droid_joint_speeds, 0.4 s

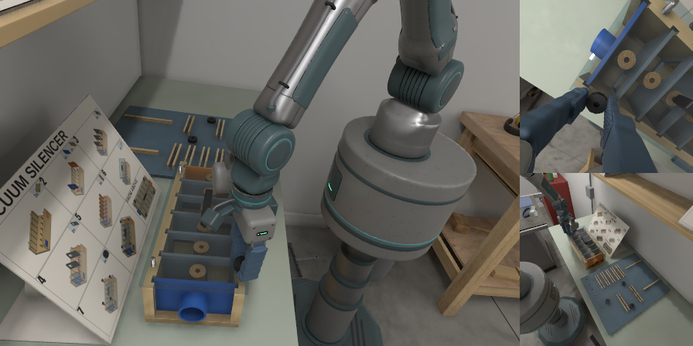R joints -50 40 108 0 32 -158, 371 403 128, 0 0 -100, 47 -88 0, 30. Torso joints 320. Base. Camera 353 820 621, 2 -81 -58, -98 -12 14

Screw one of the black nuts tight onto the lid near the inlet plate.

[0.00, 0.01, -0.01, -0.01, 0.00, -0.03, 0.74, 0.000, 0.000, 0.000, 0.000]
